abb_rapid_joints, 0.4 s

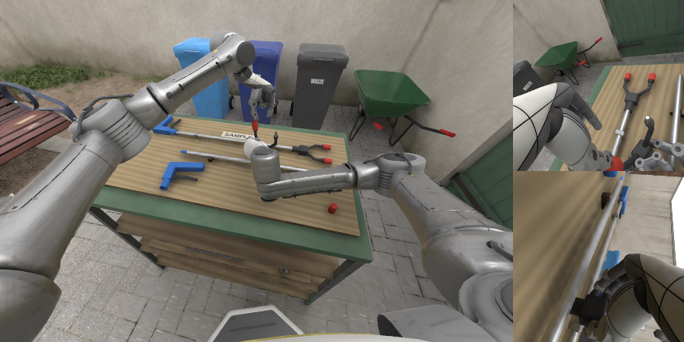R joints 58 40 -79 115 -3 -85 24, 671 -103 916, 65 -57 -50, 65 76 -1, 33, tips 14 24 134, 26 73 136, 6 74 136, -11 47 60. L joints 83 21 -52 71 83 -74 3, 718 -100 1036, -13 0 -99, -47 88 7, 21, tips 14 -24 134, 16 -76 135, 7 -47 80, -11 -43 71. Torso joints 675. Base. Camera 133 -9 1374, 68 -8 -73, -12 -99 0
T_ROB_R: MoveAbsJ [58.0,39.5,-78.6,115.4,-3.4,-85.1,23.7], vmax, fine, tool0;
T_ROB_R: g_MoveTo 33.1;
T_ROB_R: Set_thumb [14.3,24.3,133.8];
T_ROB_R: Set_index [26.4,73.3,135.9];
T_ROB_R: Set_middle [6.1,74.0,135.6];
T_ROB_R: Set_ring [-10.8,46.6,60.5];
T_ROB_L: MoveAbsJ [83.4,21.1,-52.1,71.4,83.1,-73.9,3.2], vmax, fine, tool0;
T_ROB_L: g_MoveTo 20.7;
T_ROB_L: Set_thumb [14.2,-24.4,134.2];
T_ROB_L: Set_index [16.3,-75.9,135.4];
T_ROB_L: Set_middle [7.0,-46.5,79.8];
T_ROB_L: Set_ring [-11.1,-43.3,71.4];
Set_torso [674.9];
Set_base [0.0,0.0,0.0];

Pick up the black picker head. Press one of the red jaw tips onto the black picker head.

T_ROB_R: MoveAbsJ [57.8,39.6,-78.5,115.7,-4.1,-85.1,24.1], vmax, fine, tool0;
T_ROB_R: g_MoveTo 18.2;
T_ROB_R: Set_thumb [20.2,73.2,110.9];
T_ROB_R: Set_index [22.2,45.3,124.8];
T_ROB_R: Set_middle [5.4,48.7,124.3];
T_ROB_R: Set_ring [-10.8,46.7,60.5];
T_ROB_L: MoveAbsJ [86.4,22.0,-51.5,71.4,85.0,-75.7,4.0], vmax, fine, tool0;
T_ROB_L: g_MoveTo 32.1;
T_ROB_L: Set_thumb [13.2,-16.4,134.4];
T_ROB_L: Set_index [16.3,-82.9,135.4];
T_ROB_L: Set_middle [7.0,-46.7,80.1];
T_ROB_L: Set_ring [-11.1,-43.3,70.7];
